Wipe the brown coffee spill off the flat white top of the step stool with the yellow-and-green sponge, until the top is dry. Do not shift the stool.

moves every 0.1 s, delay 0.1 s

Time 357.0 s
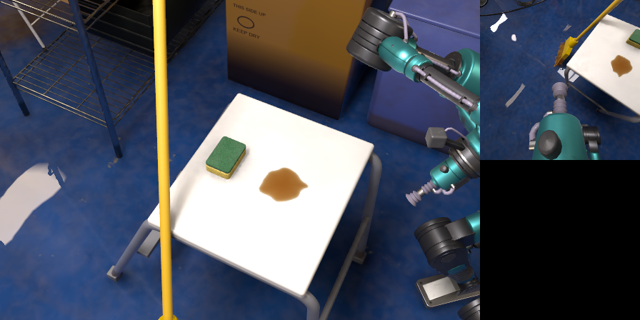C553 R568690365432570476466499594040e560663434

hold
R497501500499501500500
R483504500497504499500
R459511503494510498500e496513519
R434521511491516499500e496519532
R413532527490521501500e498526540
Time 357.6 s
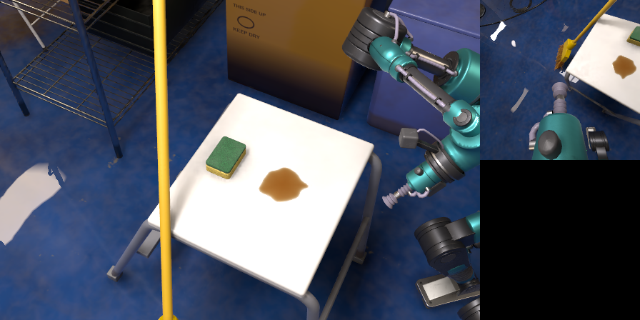C553 R555693366431569479477506597040e559666438

R398546549492524503500e501532546
R396560574497525505500e507536551
R408568596502524507500e513535549
R428571610507521507500e518531546
R453565608510516505500e520524539
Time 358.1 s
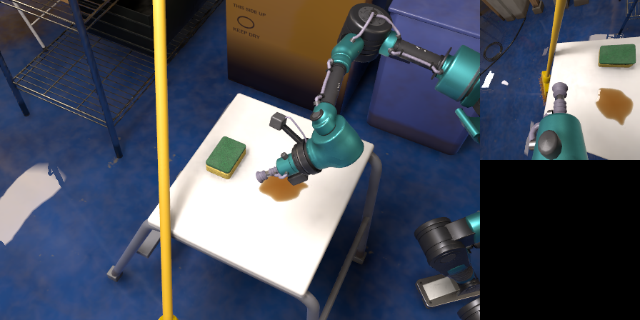C553 R503724404422562508520512597040e561684463

R474552591510511503500e519519531
R489533561508507501500e513512519
R497516530
hold
hold
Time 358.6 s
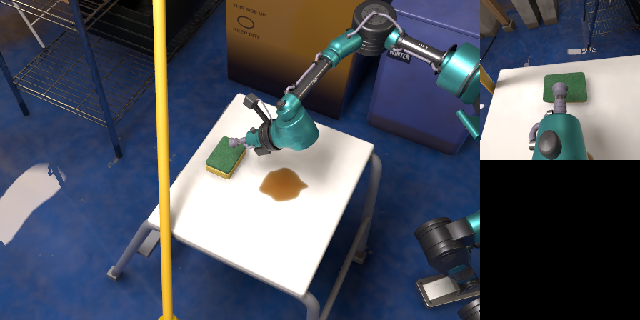C553 R493744439423558528534500594040e570693477

hold
R500500500
R498501501
R492506503501500501500
R487512503
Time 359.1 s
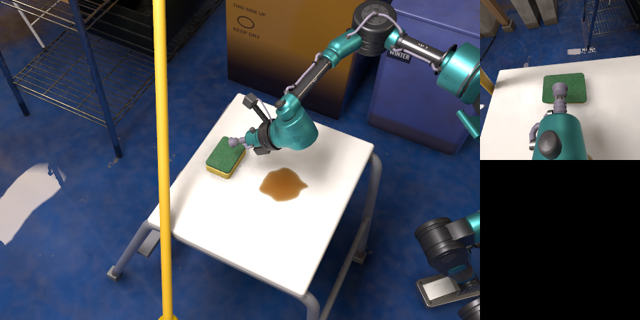C553 R492744439423557528534500594040e570693477

R488516503
R491516503
R495517502
R499516501
R500513500
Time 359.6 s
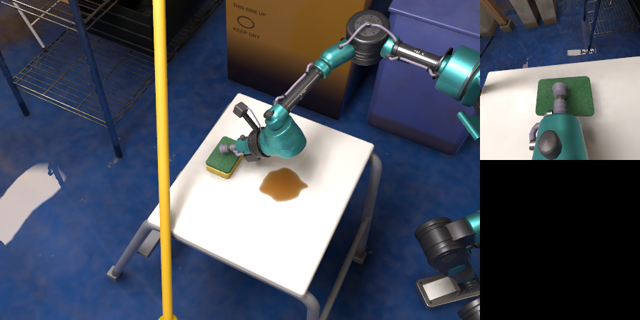C553 R487754441423557528534500594040e567697473

R502509498
R507505495
R513503492
R519502487499500499500e501497502
R524501483e499496499
